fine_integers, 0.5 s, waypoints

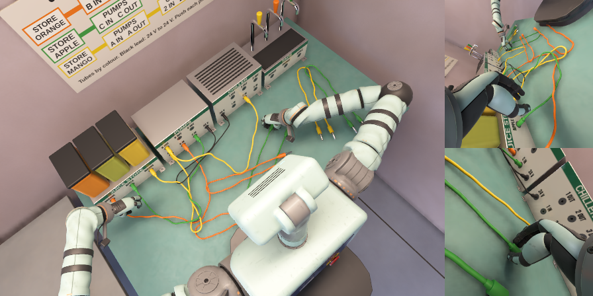R 410 -295 13, 5 -8 -100, 91 42 1, 20, tips 12 23 104, 18 55 105, 4 56 105. L 453 302 148, 12 -1 -99, 0 100 -1, 20, tips 12 -23 105, 18 -55 105, 3 -56 105. Base. Camera 47 120 1104, 36 -17 -92, -64 -76 -10
41014,-29515,1272,16533,25723,-677,1992,1226,2290,10419,1799,5503,10507,368,5581,10500,45336,30211,14789,55,30193,-98,1959,1220,-2318,10452,1764,-5501,10507,324,-5572,10517,0,0,0

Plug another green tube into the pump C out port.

40975,-29524,1197,16531,25713,-683,907,1233,2851,10422,1794,4901,10526,369,4908,10507,45338,30228,14785,55,30193,-104,1966,1226,-2328,10453,1766,-5495,10509,337,-5590,10516,0,1,1
